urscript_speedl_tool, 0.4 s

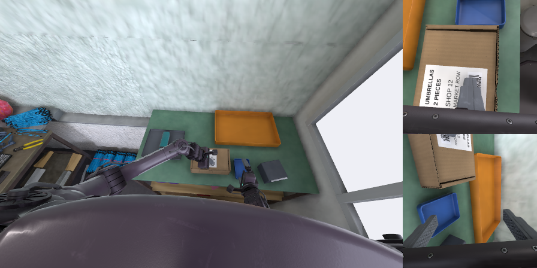R 214 707 228, 5 57 82, 3 -82 57, 110. L 59 781 303, 48 87 10, -6 14 -99, 0. Base. Head 6 57. Camera 875, 0 84 54, 100 0 0

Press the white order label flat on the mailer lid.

speedl(in_tool([-0.002, 0.000, 0.001, 0.00, 0.00, 0.00]), a=5) # right
rq_move(0) # right
speedl(in_tool([-0.048, -0.009, -0.145, 0.16, -0.01, 0.09]), a=5) # left
rq_move(162) # left
set_base([0.000, 0.000, 0.000])
set_head([0.00, 0.00])
